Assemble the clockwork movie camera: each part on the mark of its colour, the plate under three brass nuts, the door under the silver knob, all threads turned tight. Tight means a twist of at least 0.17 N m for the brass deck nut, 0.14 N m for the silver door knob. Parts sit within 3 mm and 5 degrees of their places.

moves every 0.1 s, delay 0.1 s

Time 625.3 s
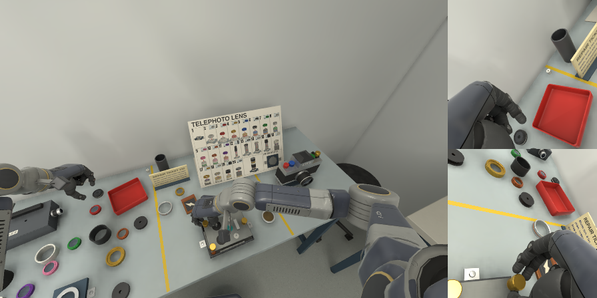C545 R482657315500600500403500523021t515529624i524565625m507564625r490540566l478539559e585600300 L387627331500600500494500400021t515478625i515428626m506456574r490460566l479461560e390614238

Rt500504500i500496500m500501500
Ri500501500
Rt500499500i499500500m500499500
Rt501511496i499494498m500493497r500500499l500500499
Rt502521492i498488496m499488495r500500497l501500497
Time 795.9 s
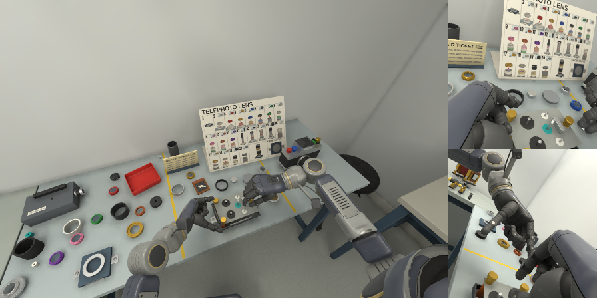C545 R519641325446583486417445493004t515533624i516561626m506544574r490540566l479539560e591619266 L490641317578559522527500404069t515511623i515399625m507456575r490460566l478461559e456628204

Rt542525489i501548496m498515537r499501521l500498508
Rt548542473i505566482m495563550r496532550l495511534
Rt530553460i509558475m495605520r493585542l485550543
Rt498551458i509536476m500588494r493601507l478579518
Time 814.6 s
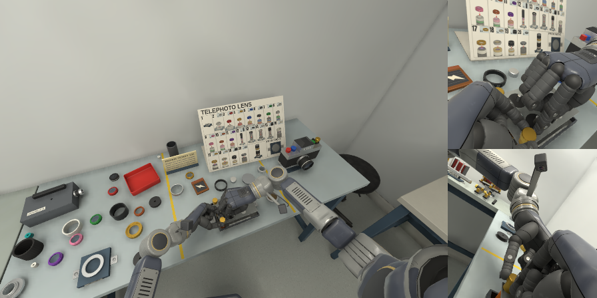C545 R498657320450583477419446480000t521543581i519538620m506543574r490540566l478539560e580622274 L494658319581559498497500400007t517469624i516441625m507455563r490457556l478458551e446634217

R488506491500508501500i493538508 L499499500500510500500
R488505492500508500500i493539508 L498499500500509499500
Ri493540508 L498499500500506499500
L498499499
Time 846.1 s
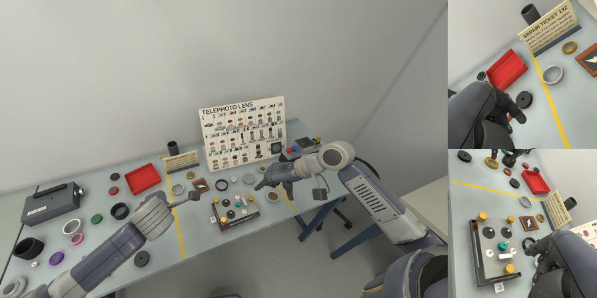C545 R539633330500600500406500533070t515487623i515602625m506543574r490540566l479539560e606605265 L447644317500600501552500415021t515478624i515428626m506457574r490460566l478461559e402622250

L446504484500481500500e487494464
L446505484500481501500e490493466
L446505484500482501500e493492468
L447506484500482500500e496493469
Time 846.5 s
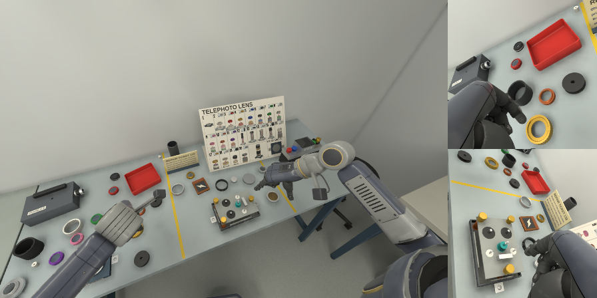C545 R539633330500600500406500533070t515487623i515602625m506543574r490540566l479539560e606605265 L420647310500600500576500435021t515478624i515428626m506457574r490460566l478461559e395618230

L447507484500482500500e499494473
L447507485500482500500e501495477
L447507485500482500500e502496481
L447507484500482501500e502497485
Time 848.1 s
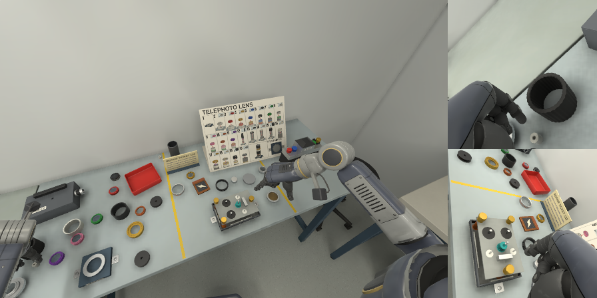C545 R539633330500600500406500533070t515487623i515602625m506543574r490540566l479539560e606605265 L341666289500600500597500522021t515478624i515428626m506457574r490460566l478461559e393614219

hold
hold
hold
hold
L502499500
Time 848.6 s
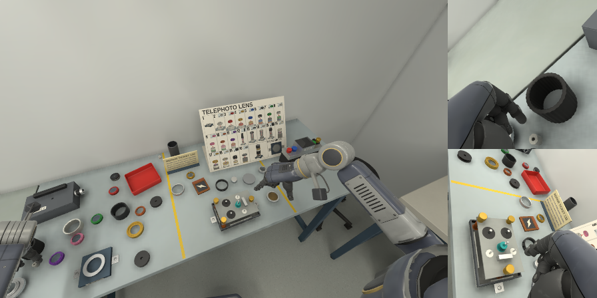C545 R539633330500600500406500533070t515487623i515602625m506543574r490540566l479539560e606605265 L341667289500600500598500522021t515478624i515428626m506457574r490460566l478461559e393614219

hold
hold
L500499499500499500500
hold
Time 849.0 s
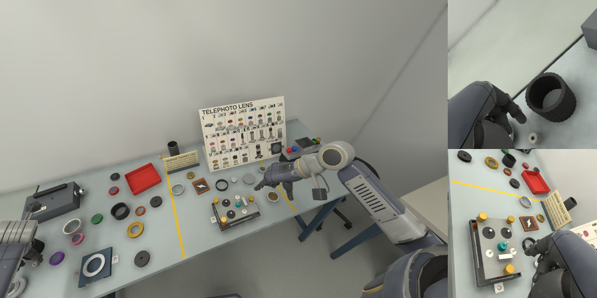C545 R539633330500600500406500533070t515487623i515602625m506543574r490540566l479539560e606605265 L341667289500600500597500523021t515478624i515428626m506457574r490460566l478461559e393615220

L500501499t500496500i499505500
L500510498t500495500
L500517498t500495500i500506500
L500512498t500496500i500506500
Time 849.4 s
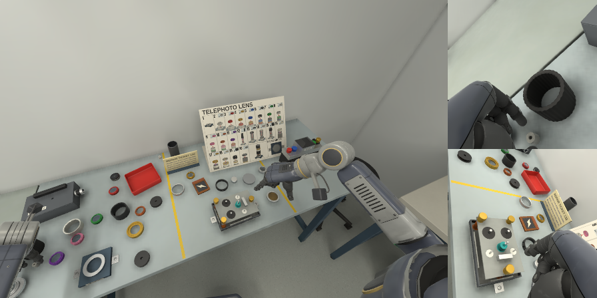C545 R539633330500600500406500533070t515487623i515602625m506543574r490540566l479539560e606605265 L341671288500600500597500523015t515474624i515433626m506457574r490460566l478461559e395616220

Lt500496500i501506500
L501500498t500496500i501507500
Lt500496500i501507500
Lt500496500i500506500
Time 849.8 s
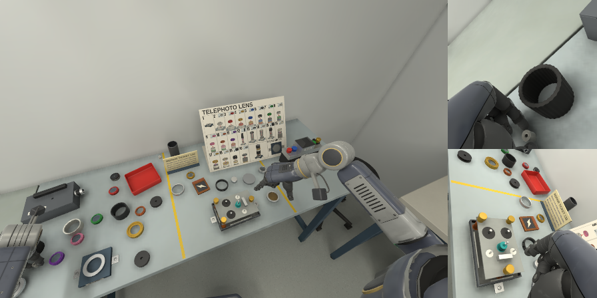C545 R539633330500600500406500533070t515487623i515602625m506543574r490540566l479539560e606605265 L341672288500600500597500523007t515470624i516439626m506457574r490460566l478461559e395616220

Lt500496500i500507500
Lt500499500i500503499
Lt500495498i501507497m500500499r500500499l501500499
Lt501491497i502510495m500500497r500500497l501499497
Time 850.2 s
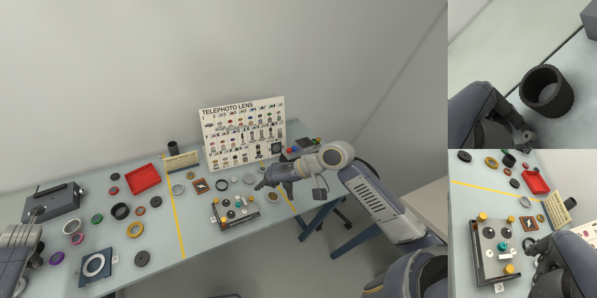C545 R539633330500600500406500533070t515487623i515602625m506543574r490540566l479539560e606605265 L341672288500600500597500523004t515469625i516444627m506457574r490460566l478461559e395616220

Li502508496
Lt501488497i502510497m500500497r500500497l501499497
Lm500500497r500500497l501500498
Lm500500497l500500498
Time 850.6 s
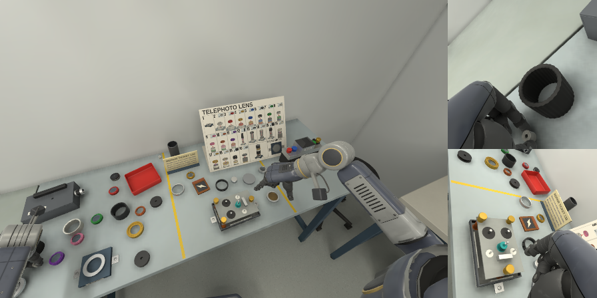C545 R539633330500600500406500533070t515487623i515602625m506543574r490540566l479539560e606605265 L341672288500600500597500523002t515467624i517444626m506457570r490460562l479460556e395616220

Lt501490498m500500497r500500497l500500498
hold
Lm500500497r500499497l500499498
R502500500500501500500 L500499500
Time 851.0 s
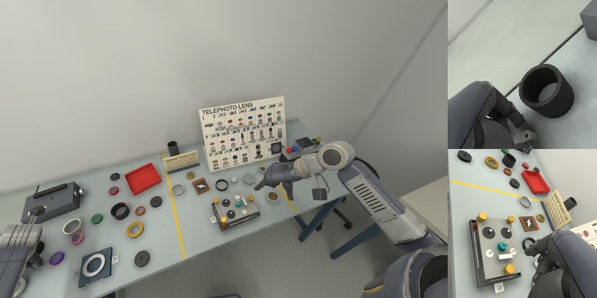C545 R539633330500600500406500533070t515487623i515602625m506543574r490540566l479539560e606605265 L341672288500600500597500523002t515468625i517444626m506457567r490460559l479460553e395616220

R508499503500505500500 L500494500i501511496m500500497r500499498l500499498
R516498507500510500500 L501487499500501500500
R526497511500515500500e505497489 L506477501500503500500e495494495
R534496514500519500500e506497487 L513470504500506500500m500499498r500499499l500499499e494493493
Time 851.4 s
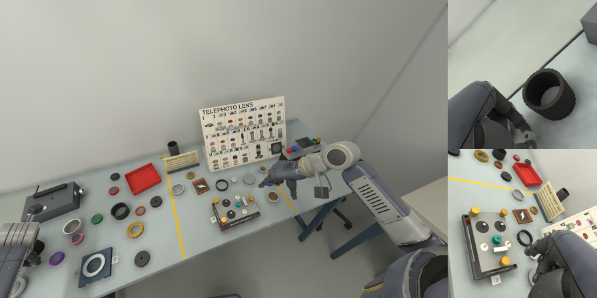C545 R545632334500600500411500546070t515487623i515602625m506543574r490540566l479539560e608605262 L342666289500600500598500521003t515468625i516444626m506456564r490459557l478459552e394615219

R537495516500521500500e505498487 L524469509500512500500e497494491
R537495516500522500500e504498489 L535471513500518500500e500496490
R536496517500522500500e503498491 L541476515500521500500r499499499e501497491
R536496517500522500500e503498494 L543482516500522500500e500498493
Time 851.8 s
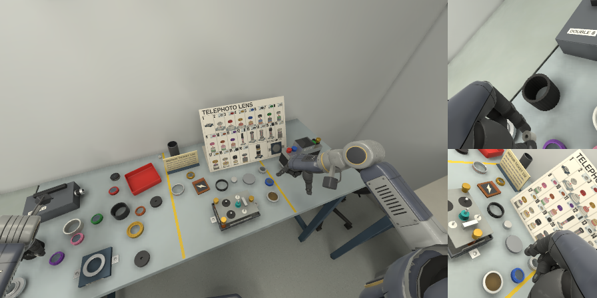C545 R561630341500600499431500572070t515487623i515602625m506543574r490540566l479539560e609604257 L356654294499600500600501496003t515468625i516444626m506455563r490458556l478458551e393613215

R536495516501522499500e503497496 L543486516500522499500e499497495
R535496516501521499500e503497498 L543488515500523499500e498497496
R532496515500519500500e502496500 L544490514500523500500e498497498
R529496513500517500500e502496502 L545491514500523500500e497497500
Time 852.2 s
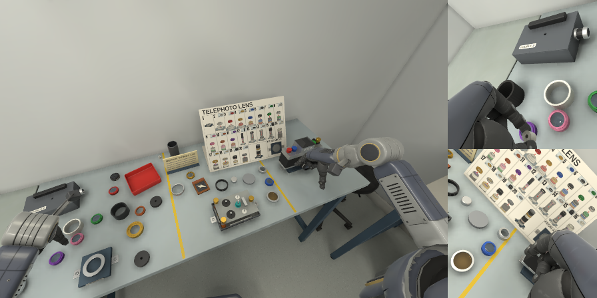C545 R577629349499600499457500590070t515487623i515602625m506543574r490540566l479539560e610602256 L375648301499600500593501462003t515468625i516444626m506455563r489458556l478458551e393611213

R522497510500514499500 L545492514501523499500e495496503
R516498507501510499500 L544494514500522499500e493497506
R508498503501505500500 L544495513500522500500e493497509
R502499500500502500500 L545495513500523500500e493497511
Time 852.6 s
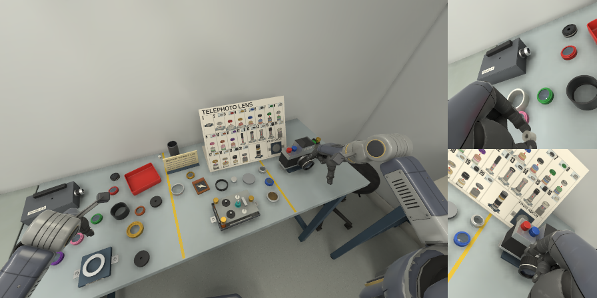C545 R584628352500600500472500596070t515487623i515602625m506543574r490540566l479539560e611601256 L395645307499600500574500433003t515468625i516444626m506455563r489458556l478458551e390610216

L545496512500523499500e493497513
L545497512500523499500e493498516
L545498511500523499500e493499519
R500499499 L545497511501523500500e494499522
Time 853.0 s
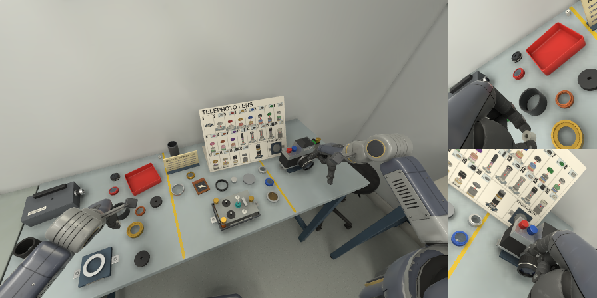C545 R584628352500600499473500596070t515487623i515602625m506543574r490540566l479539560e611601257 L416644313500600500546500411003t515468625i516444626m506455563r489458556l478458551e387609223

L545498511501523500500e495499525
L546499510500523499500e496499528
L546499509500523499500
L545499509500522500500
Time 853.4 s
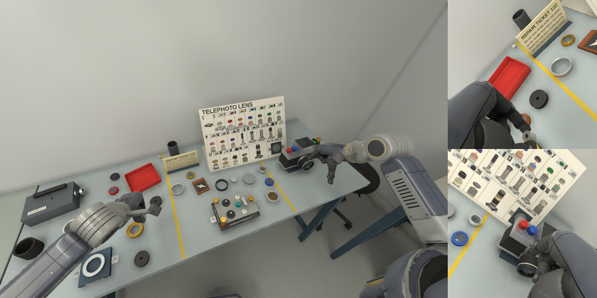C545 R584628352500600500473500596070t515487623i515602625m506543574r490540566l479539560e611601257 L434644317500600500517500401003t515468625i516444626m506455563r489458556l478458551e385609232

L545500509500522500500
L546500508500523499500
L546500507501523499500e504496535
L545501507501523500500e506494537
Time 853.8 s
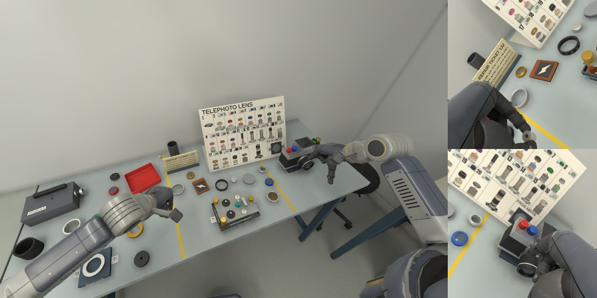C545 R584628352500600499473500596070t515487623i515602625m506543574r490540566l479539560e611601256 L457644321500600500477500403003t515468625i516444626m506455563r489458556l478458551e387608251

L545502507500523500500e509495538
L546502506500523499500e512495538
L546502506501522499500e515493538
L546503506501522499500
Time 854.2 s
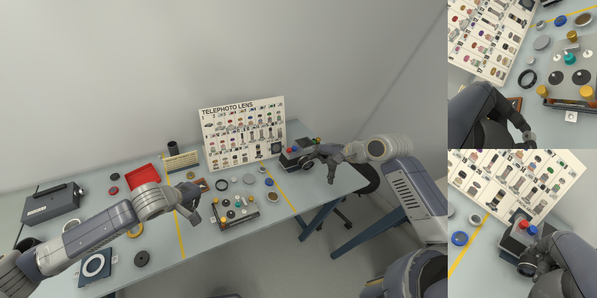C545 R584628352500600499473500596070t515487623i515602625m506543574r490540566l479539560e611601256 L477645324499600500445500416003t515468625i516444626m506455563r489458556l478458551e393605269

L546504505500523499500
L546504504500523499500
L546505504501522500500
L545506504501522500500e529488534
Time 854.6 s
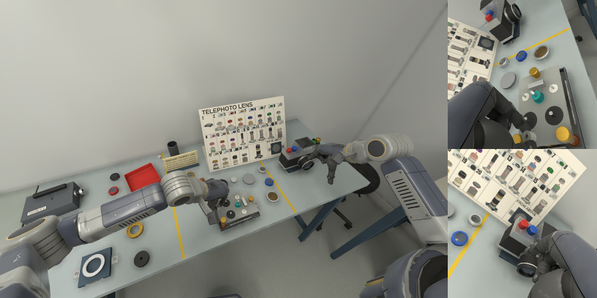C545 R584628352500600500473500596070t515487623i515602625m506543574r490540566l479539560e611601256 L498647327499600500420499440003t515468625i516444626m506455563r489458556l478458551e404602285

L542507503500521499500e529488529
L536507503500518499500
L527509501500514499500
L518510500500509499500
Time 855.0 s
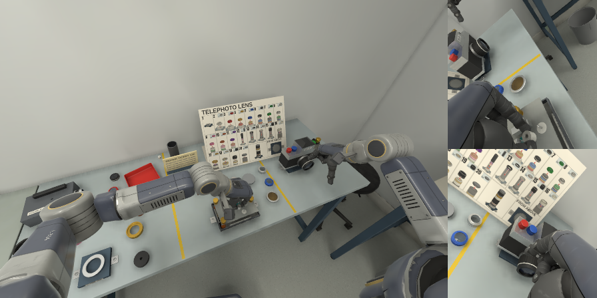C545 R584628352500600499473500596070t515487623i515602625m506543574r490540566l479539560e610601256 L515651328499600500406499465003t515468625i516444626m506455563r489458556l478458551e416598295

L508506499501504499500
L501502499
L498500499500500500500
hold
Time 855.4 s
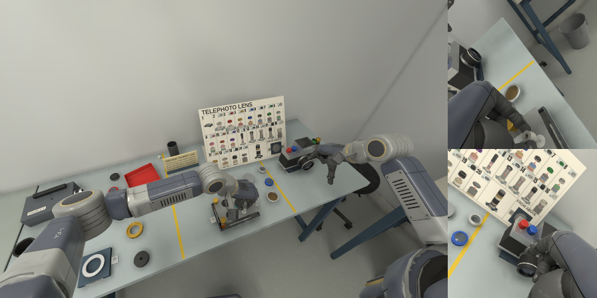C545 R584628352500600500473500596070t515487623i515602625m506543574r490540566l479539560e610601256 L517653328500600500405500469003t515468625i516444626m506455563r489458556l478458551e418599296

hold
hold
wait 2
L498499498
hold
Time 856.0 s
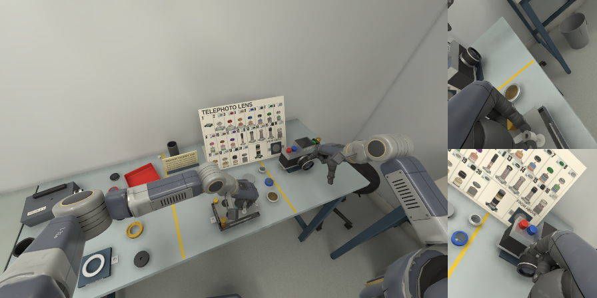C545 R584628352500600499473500596070t515487623i515602625m506543574r490540566l479539560e610601256 L517653328500600500405500468003t515468625i516444626m506455563r489458556l478458551e418599296

hold
L499500499
hold
L499501499
L500502500
L501504500
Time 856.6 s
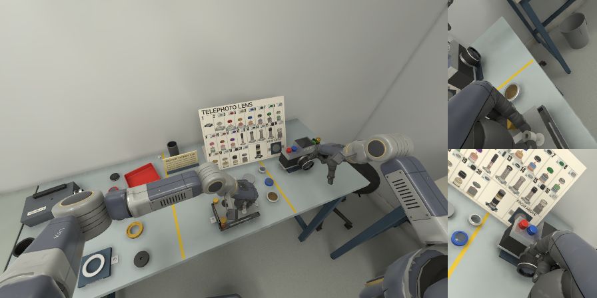C545 R584628352500600499473500596070t515487623i515602625m506543574r490540566l479539560e610601256 L517653328500600500405500468003t515468625i516444626m506455563r489458556l478458551e418599295

L501505500
L500505499
L499505499
L499505499
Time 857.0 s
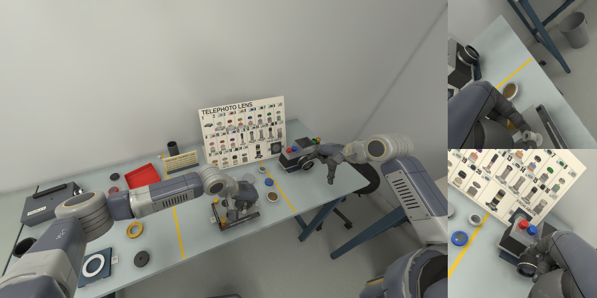C545 R584628352500600499473500596070t515487623i515602625m506543574r490540566l479539560e610601256 L517656329500600500405500468003t515468625i516444626m506455563r489458556l478458551e419600295

L499504499
L499505499
L499505499
L499504499
